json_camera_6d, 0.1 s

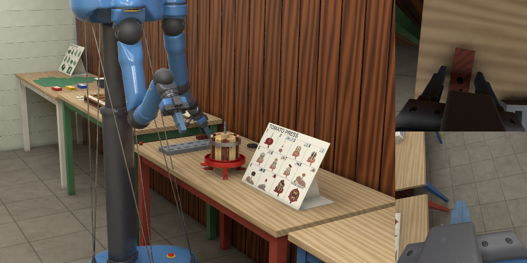R -56 -9 2177, 33 87 -38, -88 13 -47, 0. L 56 15 3527, 43 81 41, 41 23 -88, 58. Base. Camera 1673, 0 -97 -25
{"right": {"position": [-0.056, -0.009, 2.177], "rotation": [0.355, -0.485, -0.799, -0.875, 0.127, -0.467], "gripper": 0.000}, "left": {"position": [0.056, 0.015, 3.527], "rotation": [0.803, -0.549, 0.231, 0.409, 0.225, -0.884], "gripper": 0.058}, "base": [0.000, 0.000, 0.000]}

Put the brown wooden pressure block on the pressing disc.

{"right": {"position": [-0.056, -0.009, 2.177], "rotation": [0.355, -0.485, -0.799, -0.875, 0.128, -0.467], "gripper": 0.000}, "left": {"position": [0.056, 0.021, 3.528], "rotation": [0.804, -0.548, 0.231, 0.409, 0.227, -0.884], "gripper": 0.058}, "base": [0.000, 0.000, 0.000]}
